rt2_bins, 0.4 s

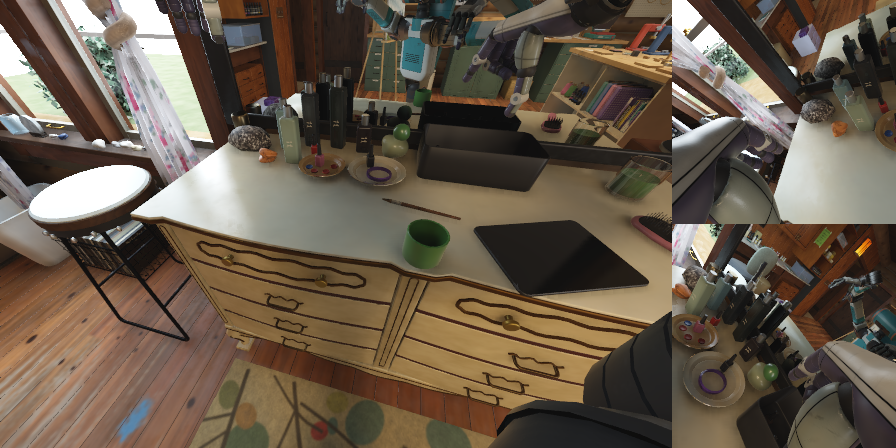R 395 -499 1150, 19 -5 -98, 96 -18 19, 65, tips 15 -10 122, 16 103 119, 6 37 87, -9 31 79, -18 32 71. L 578 -105 1238, 0 0 -100, -100 0 0, 93, tips 15 10 122, 21 -103 119, 4 -105 123, -13 -106 119, -28 -102 98. Camera 131 -42 1263, 63 -37 -68, -51 -86 0

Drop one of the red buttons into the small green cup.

0 141 143 125 124 116 129 77 128 128 128 128 128 128 128 128 128 128 128 128 128 128 128 128 128 128 128 128 128 0 128 128 128 128 128 128 128 128 128 128 128 128 128 128 128
